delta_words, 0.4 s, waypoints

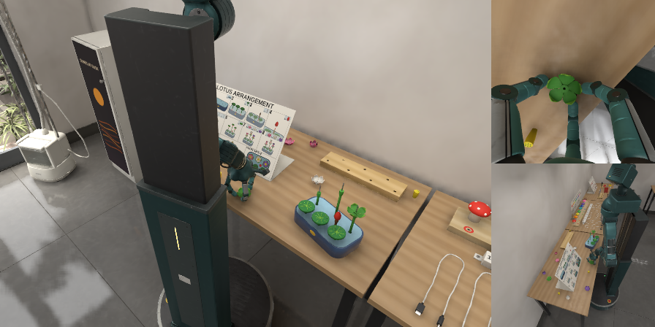R -9 827 896, 1 100 0, -65 0 -76, 50, tips 0 -53 152, 20 12 153, -20 12 153. Base. Camera 845, 1 61 80, 100 -1 0

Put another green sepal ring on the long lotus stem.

R right 5 up 24 near 2 tipaway 0 close 15t500505500i498499498m504498499 B500500500
